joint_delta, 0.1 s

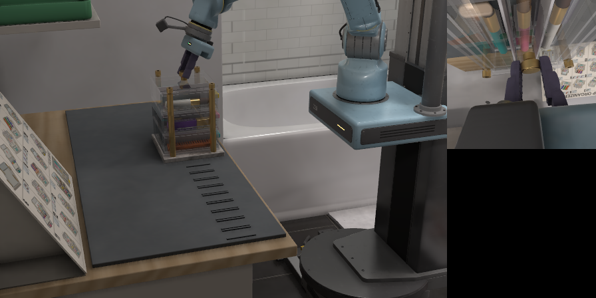R joints -57 49 -71 100 55 58 117, 634 136 212, 44 8 -89, -15 99 1, 22. Torso joints 505. Base. Camera 968 1672 665, -25 -89 -39, -96 28 -1

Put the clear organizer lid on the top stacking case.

R502502504504508495497478 B500500500
